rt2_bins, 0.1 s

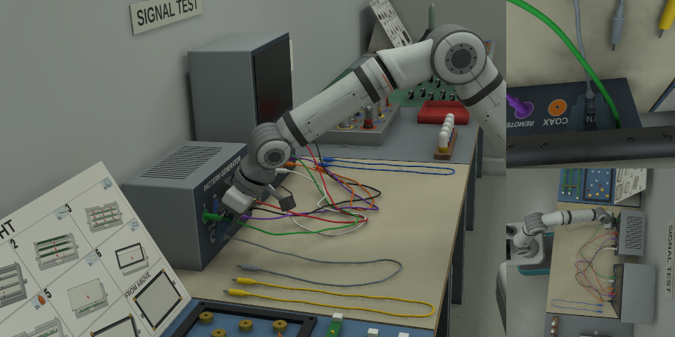R 734 100 60, 52 -8 -85, 15 99 1, 11. Camera 380 1316 631, 21 -92 -33, -98 -20 -7

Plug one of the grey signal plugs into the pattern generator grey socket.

0 128 128 128 128 128 128 255
